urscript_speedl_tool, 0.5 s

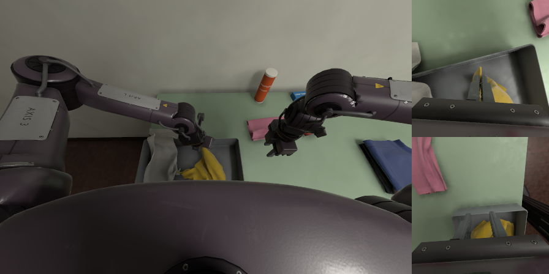R 241 485 204, 0 100 0, 1 0 -100, 36. L -7 595 279, 20 93 29, 94 -10 -33, 3. Base. Head 0 62. Camera 736, 0 88 47, 100 0 0

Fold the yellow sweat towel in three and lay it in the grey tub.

speedl(in_tool([0.000, 0.000, 0.000, 0.00, 0.00, 0.00]), a=5) # right
rq_move(171) # right
speedl(in_tool([0.023, 0.004, -0.065, -0.05, -0.05, -0.17]), a=5) # left
rq_move(255) # left
set_base([0.000, 0.000, 0.000])
set_head([0.00, 0.00])
